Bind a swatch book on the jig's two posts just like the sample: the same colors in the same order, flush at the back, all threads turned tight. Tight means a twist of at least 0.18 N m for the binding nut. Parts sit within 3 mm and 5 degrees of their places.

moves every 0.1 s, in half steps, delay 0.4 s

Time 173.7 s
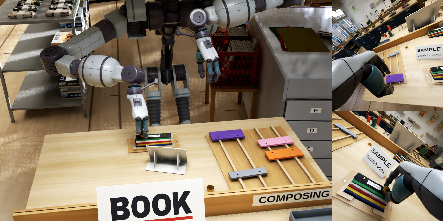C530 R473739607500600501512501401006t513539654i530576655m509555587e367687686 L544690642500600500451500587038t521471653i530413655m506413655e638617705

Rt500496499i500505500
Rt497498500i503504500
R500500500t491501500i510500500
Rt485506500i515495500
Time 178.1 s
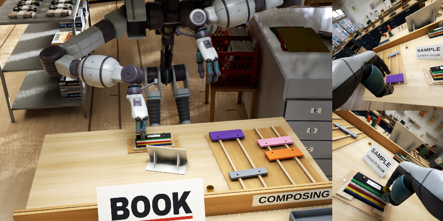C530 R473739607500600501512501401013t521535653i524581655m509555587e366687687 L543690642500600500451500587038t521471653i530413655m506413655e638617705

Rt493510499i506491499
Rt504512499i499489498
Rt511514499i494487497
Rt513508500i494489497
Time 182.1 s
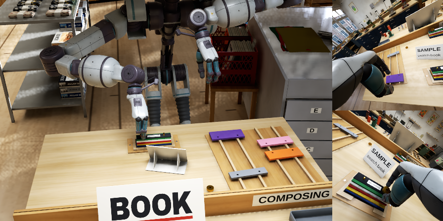C530 R474739607500600501512501401015t521534653i524583654m509555587e366687686 L544690642500600500451500587038t521471653i530413655m506413655e638617705

Rt505512500i497489498
Rt511514499i492486497
Rt512508500i493490498
Rt512507499i495491497
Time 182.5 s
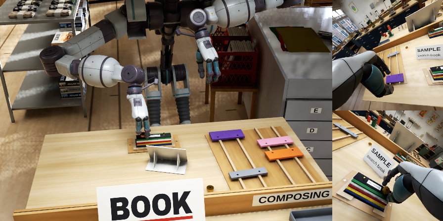C530 R473739607500600501512501401005t503540653i541576655m509555587e366687686 L544690642500600500451500587038t521471653i530413655m506413655e638617705

Ri495491496
Rt512508498i494491496
Rt513508497i493491495
Rt514509496i493490495
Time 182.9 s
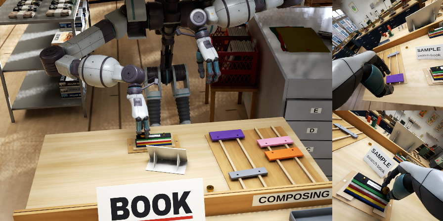C530 R474739607500600501512501401000t507545654i537572655m509555587e367687686 L544690642500600500451500587038t521471653i530413655m506413655e638617705

Rt514511496i493490495
Rt513513496i494489496
Rt512514496
Rt504500499i497502500
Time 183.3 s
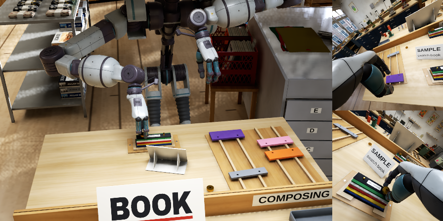C530 R473739607500600501512501401004t511541653i533575655m509555587e366687686 L544690642500600500451500587038t521471653i530413655m506413655e638617705

Rt502497499i499504500
Rt501496500i500505500
R502500500t497497500i503503500
Rt491501500i510500500
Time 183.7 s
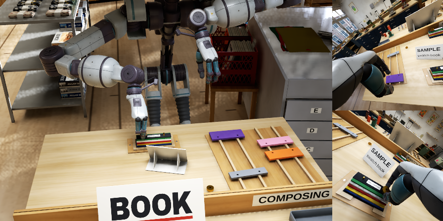C530 R473740607500600501512501401009t521537653i524578654m509555587e366687687 L543690642500600500451500587038t521471653i530413655m506413655e638617705

Rt485506500i515495500
Rt484509500i515492500
R500500500t491509500i508491500
Rt501511500i500490499
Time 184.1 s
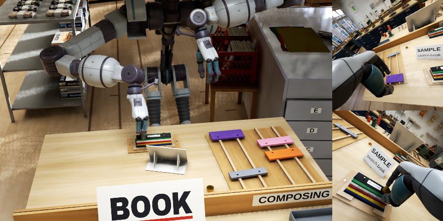C530 R474739607500600501512501401015t520533653i525583654m509555587e366687686 L544690642500600500451500587038t521471653i530413655m506413655e638617705

Rt510513499i494487497
Rt511513498i492486496
Rt512507500i494490497
Rt512507499i494490496
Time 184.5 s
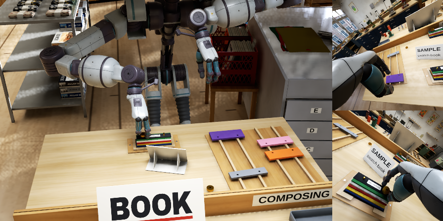C530 R473740607500600501512501401002t503542653i541574655m509555587e366687686 L544690642500600500451500587038t521471653i530413655m506413655e638617705

Rt513507499i494491496
Rt514508497i493490495
Rt514509497i493490495
Rt514510496i493489495
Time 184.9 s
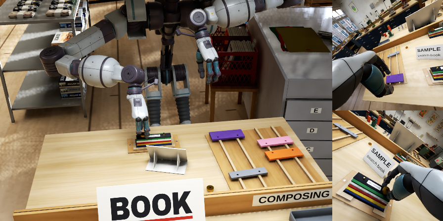C530 R473739607500600501512500401000t507545653i538573655m509555587e366687686 L544690642500600500451500587038t521471653i530413655m506413655e638617705

Rt513512496i494488496
Rt512513496i495487496
Ri497487496
Rt502498500i498503500
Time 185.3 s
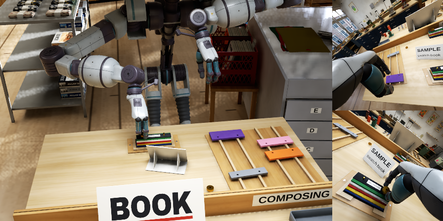C530 R473740607500600501512501401006t513540653i532577655m509555587e366687686 L544690642500600500451500587038t521471653i530413655m506413655e638617705

Rt500495499i500505500
Rt498496499i501505500
Rt493499500i507502500
Rt486503500i513497500
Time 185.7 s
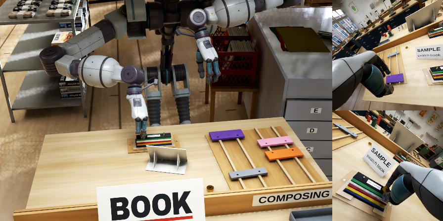C530 R473740607500600501512501401009t522537654i523578654m509555587e366687687 L543690642500600500451500587038t521471653i530413655m506413655e638617705

Rt484508500i516492500
Rt488510500i511491500
Rt497511500i503491499
Rt507512499i496488497
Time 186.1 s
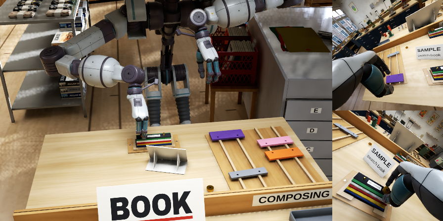C530 R474740607500600501512501401015t517533653i528583655m509555587e367687686 L544690642500600500451500587038t521471653i530413655m506413655e638617705

Rt512513498i493486496
Rt512507499i494490497
Ri494491497
Rt512507499i494492496
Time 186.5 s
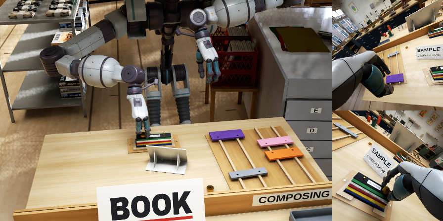C530 R473740607500600501512501401000t504544653i541572654m509555587e367687686 L544690642500600500451500587038t521471653i530413655m506413655e638617705

Rt512508498i493492496
Rt514508497i493491495
Rt514509497i493490496
Rt514511496i494489496
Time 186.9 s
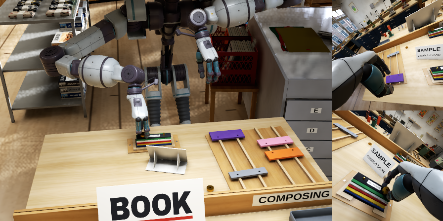C530 R473740607500600501512501401000t508544653i537572655m509555587e366687686 L544690642500600500451500587038t521471653i530413655m506413655e638617705

Rt513513496i494489496
hold
Rt504500500i497502500
Rt502497499i500505500
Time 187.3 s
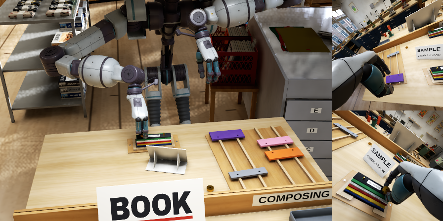C530 R473740607500600501512501401007t514539653i530576654m509555587e366687686 L544690642500600500451500587038t521471653i530413655m506413655e638617705

Rt500496499i500506500
Rt496498500i504503500
Rt489501500i510499500
Rt484506500i515494500
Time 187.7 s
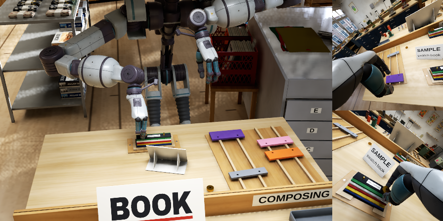C530 R473740607500600501512501401010t520536654i523579654m509555587e366687687 L543690642500600500451500587038t521471653i530413655m506413655e638617705

Rt485509500i514491500
Rt494510500i507491500
Rt504512499i499489498
Rt511514499i493487497
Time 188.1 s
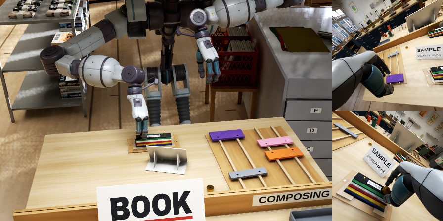C530 R474740607500600501512501401014t513534653i531582655m509555587e367687686 L544690642500600500451500587038t521471653i530413655m506413655e638617705

Rt512508500
Rt512507500i494490497
Rt512507499i494490496
Rt513508498i494490495
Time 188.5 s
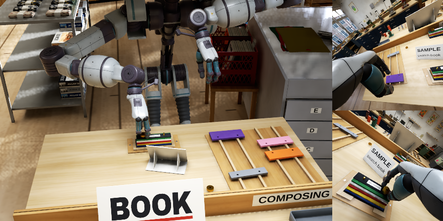C530 R473740607500600501512501401000t505545653i540572654m509555587e367687686 L544690642500600500451500587038t521471653i530413655m506413655e638617705

Rt513508497i493490495
Rt514509497i493490495
Rt514510496i493489495
Rt513512496i494488496
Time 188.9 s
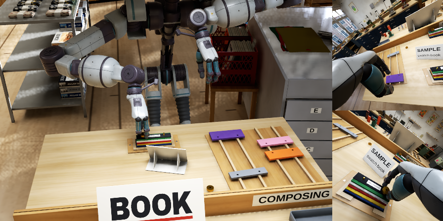C530 R473739607500600501512500401001t508543654i537574655m509555587e366687686 L544690642500600500451500587038t521471653i530413655m506413655e638617705

Rt512513496i496487496
Rt504499500i496501500
Rt501497500i498503500
Rt500496500i500505500
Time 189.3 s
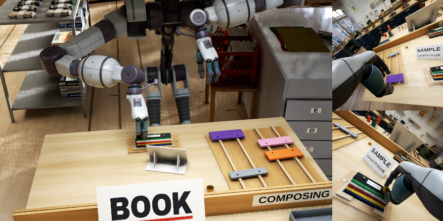C530 R473740607500600501512501401007t516539653i528578654m509555587e366687686 L543690642500600500451500587038t521471653i530413655m506413655e638617705

R502500500t498497500i503504500
Rt492500500i509501500
Rt486504500i514496500
Rt484509500i515492500
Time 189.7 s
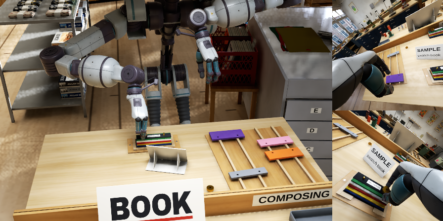C530 R473740607500600501512501401012t521535654i523580655m509555587e366687686 L544690642500600500451500587038t521471653i530413655m506413655e638617705

Rt489510499i509491499
Rt499511499i501490499
Rt508513499i495487497
Rt512513498i493487496
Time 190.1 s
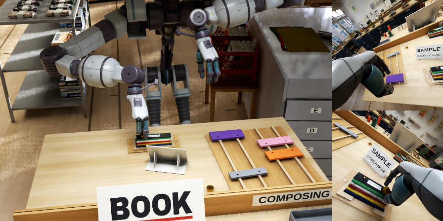C530 R474740607500600501512501401012t511535654i535581655m509555587e367687686 L544690642500600500451500587038t521471653i530413655m506413655e638617705

Rt511507500i494491497
Rt511506499
Rt512506499i494492497
Rt513507498i493491496
